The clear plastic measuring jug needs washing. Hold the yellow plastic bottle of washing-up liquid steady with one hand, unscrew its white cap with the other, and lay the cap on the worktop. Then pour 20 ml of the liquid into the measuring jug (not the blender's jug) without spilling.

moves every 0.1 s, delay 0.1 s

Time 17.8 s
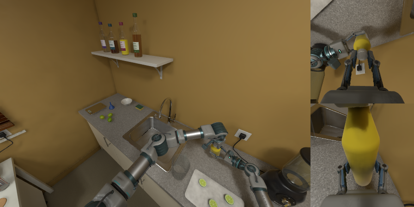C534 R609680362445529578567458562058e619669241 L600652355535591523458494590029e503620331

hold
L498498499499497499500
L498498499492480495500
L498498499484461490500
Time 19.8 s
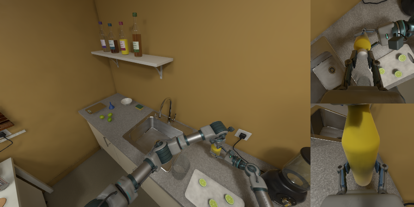C534 R609679362445528579568459561058e619668241 L600651354535591521541506409028e508632326

L499497501490472492500
L498496500498490497514
L498497500501498499500
hold
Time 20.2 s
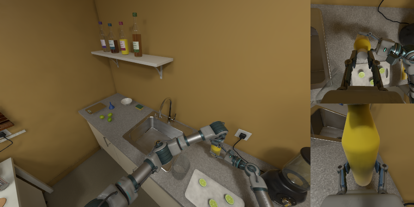C534 R609679362446528579568460561058e619668241 L600651354534591522575487435030e509633326

hold
L498498499502504500500
L498498499509521505500
L497498499516539510500
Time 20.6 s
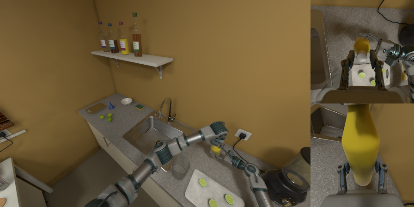C534 R609679362446528579567458561058e619669240 L600651354535591523574488433043e508633326

L497498499519547512500
R498497499500499499500 L498498499519549512500
L498498499519549512500
L497498499519549512500e500493501
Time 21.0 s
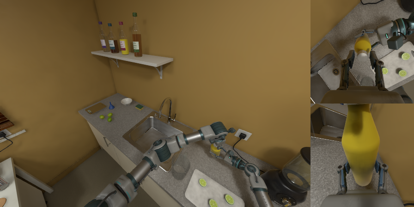C534 R609679362445529579567458562058e619668241 L600651355535591523516518403043e506629328

R498498499 L498498499520549512500
L498499499520549512500
L497498499519549513500
L498498499519549512500
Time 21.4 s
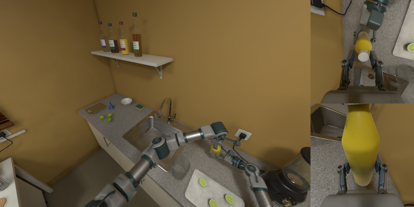C534 R609679362445529579566458562058e619668241 L600651355535591523443540428043e505625330

L498498499520549512500
L497498499520549512500e502496499
L497498498519549512500
L498499499519549513500
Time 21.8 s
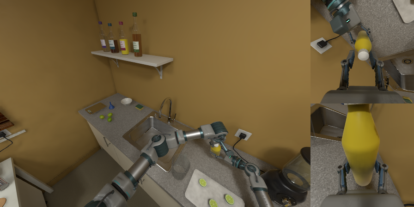C534 R609679362445529579566458562058e619668241 L600650355535591523407537499043e504622331

L498498499520549512500
L498498499518545511500
L497498499511528507500
L498498499504510502500
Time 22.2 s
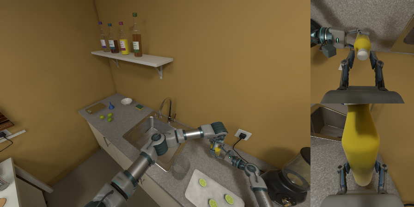C534 R609679362445529579566458562058e619668241 L600651355535591523429510569043e503619331

hold
hold
L498498499500500500460
L498498499500500500460
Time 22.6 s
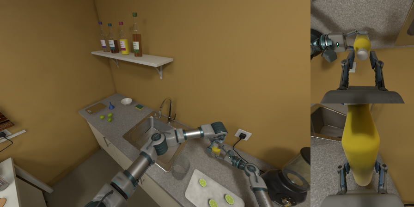C534 R609679362445529579566458562058e619668241 L600651355535591523435506576043e503619331

L497498499500500500461
hold
L498498499499496499500
L498498499492479495500
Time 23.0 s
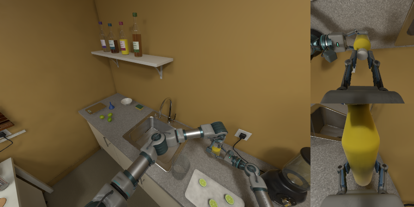C534 R609679362445529579566458562058e619668241 L600651355535591523435506576028e503619331

L498498499484461490500e506508496
L498498499481453488500
L498498498481452487500
L498498498481451487500
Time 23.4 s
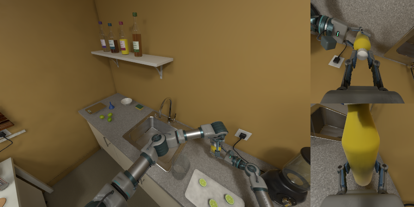C534 R609679362445529578566458562058e619668241 L600650355535591523409526533028e504621331

L498498498480451487500
L499498499480451486500
L499498499481451486500e506509496
L499498499481452487500
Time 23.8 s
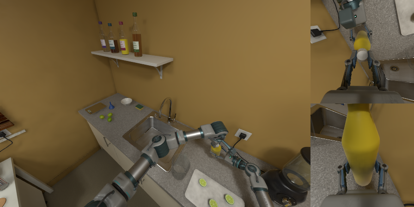C534 R609679362445528579567458562058e619668241 L600650355534591522421541454028e504623330

L500498499481451486500
L500497499482451486500
L499497500482451486500
L499497500482451486500e507511494
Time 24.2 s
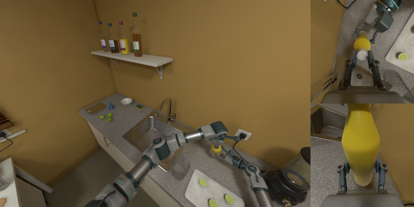C534 R609679362445528579567459562058e619668241 L600651354534592522483529406028e506627329

L500497500482450486500
L500497500482450486500
L499497500483454487500
L498496500489471492500
